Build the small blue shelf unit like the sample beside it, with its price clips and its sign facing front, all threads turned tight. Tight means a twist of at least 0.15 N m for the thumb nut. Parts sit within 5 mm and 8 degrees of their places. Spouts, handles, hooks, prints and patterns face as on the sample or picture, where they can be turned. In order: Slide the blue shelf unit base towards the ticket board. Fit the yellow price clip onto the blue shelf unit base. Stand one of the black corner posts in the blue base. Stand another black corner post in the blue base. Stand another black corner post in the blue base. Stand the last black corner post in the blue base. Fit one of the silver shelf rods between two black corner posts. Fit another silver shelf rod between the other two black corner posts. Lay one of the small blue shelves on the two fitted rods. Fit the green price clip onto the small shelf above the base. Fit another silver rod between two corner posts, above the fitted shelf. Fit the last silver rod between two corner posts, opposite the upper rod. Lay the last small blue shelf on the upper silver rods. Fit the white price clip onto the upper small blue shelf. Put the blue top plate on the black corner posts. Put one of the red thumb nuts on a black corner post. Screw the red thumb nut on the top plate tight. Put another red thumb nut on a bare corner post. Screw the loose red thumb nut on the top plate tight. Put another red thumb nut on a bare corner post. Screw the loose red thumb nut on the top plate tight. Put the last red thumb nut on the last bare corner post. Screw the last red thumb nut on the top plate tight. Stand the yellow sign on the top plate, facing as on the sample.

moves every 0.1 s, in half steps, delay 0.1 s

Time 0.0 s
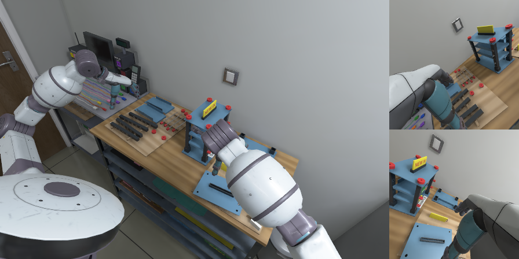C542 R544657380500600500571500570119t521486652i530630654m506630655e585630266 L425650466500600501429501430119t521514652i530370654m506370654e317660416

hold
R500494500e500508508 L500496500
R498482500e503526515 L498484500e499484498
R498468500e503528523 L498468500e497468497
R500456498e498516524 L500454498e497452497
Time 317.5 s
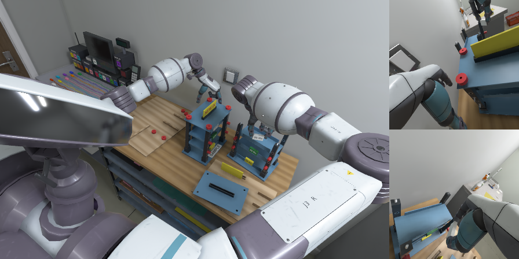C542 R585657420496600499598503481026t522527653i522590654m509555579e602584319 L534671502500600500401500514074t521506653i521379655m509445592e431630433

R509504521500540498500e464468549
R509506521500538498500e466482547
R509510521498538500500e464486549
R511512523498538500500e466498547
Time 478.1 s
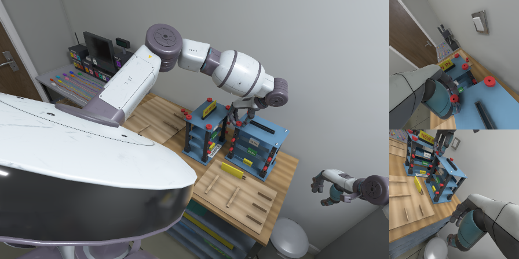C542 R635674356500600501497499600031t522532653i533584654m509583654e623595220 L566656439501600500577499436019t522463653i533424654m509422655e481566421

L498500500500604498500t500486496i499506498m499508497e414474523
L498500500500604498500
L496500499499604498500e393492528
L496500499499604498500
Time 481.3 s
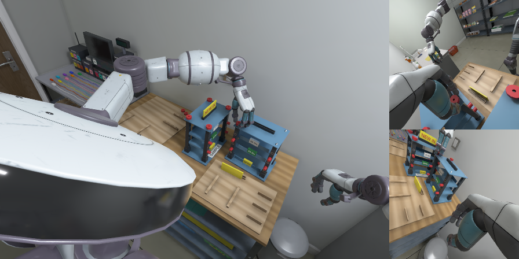C542 R635674356500600500497500600031t522532653i533584654m509583654e623595220 L565655440501600499445501584022t521464653i533423654m509421655e447599437

L500496500500494500500t500503500i500496500m500497500
L500498500500476500500t500506500i500493500m500493499
L500500500500456500500t500505500m500494500e454488503
L498500500500434500500t500502500i500496500m500497500
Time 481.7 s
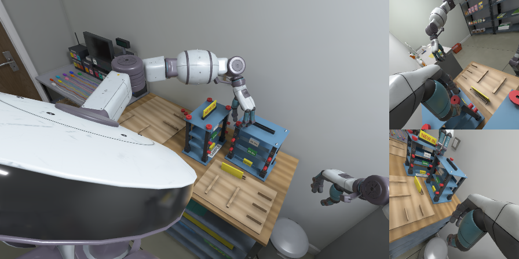C542 R635674356500600500497500600031t522532653i533584654m509583654e623595220 L565654440500600499436501577031t521468653i533418654m509416654e445599438

L498498500500420498500i500498500e428468501
L496500499500420498500
L499496498500428498500
L500500498500432498500
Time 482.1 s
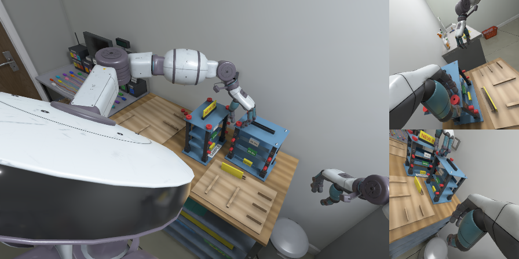C542 R635674356500600500497500600031t522532653i533584654m509583654e623594220 L565654440500600499405500532034t521469653i533415654m509414655e432592438

L502500499500434498500e473456493
L502500500500434498500
L500498500502436499500
L500498498502436499500
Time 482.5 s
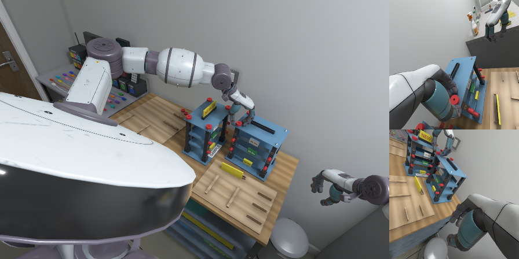C542 R635674356500600500497500600031t522532653i533584654m509583654e623595220 L565654439500600498401500484034t521469653i533415654m509415655e427584437

L500498498502434500500
L500500500502428500500
L502500500502422500500
L502502500502418500500
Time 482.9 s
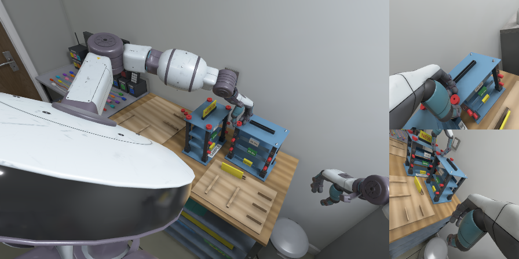C542 R635674356500600500497500600031t522532653i533584654m509583654e623594220 L565654439501600498422500438034t521469653i533415654m509415655e429579436

L502500499502408500500e582476491
L502500500501400502500
L504498501503398503500e611480481
L504500501503398505500e612486478
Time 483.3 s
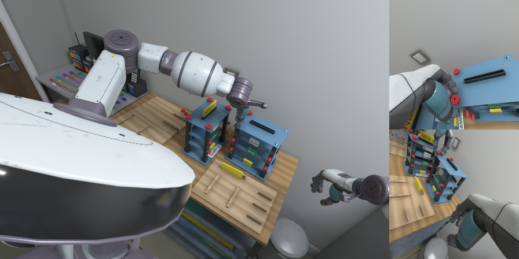C542 R635674356500600500497500600031t522532653i533584654m509583654e623595220 L565654439503600498479499402034t521469653i533415654m509415655e444576434

L502500500501396504500
L502500500501396504500e607504472
L502502500501396504500e604480461
L502498500501396504500e598454450
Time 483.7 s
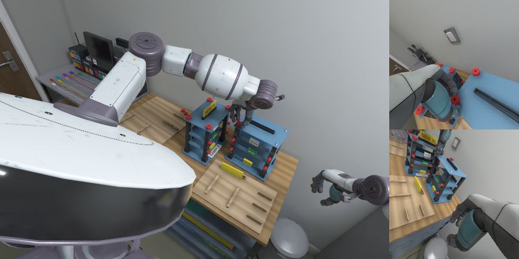C542 R635674356500600500497500600031t522532653i533584654m509583654e623595220 L566655439503600499552498415034t521469653i533415654m509415655e466576430

L500496498501398504500e590460450
L500496498501406502500e573480460
L500498500500442502500
L499498504500480502500
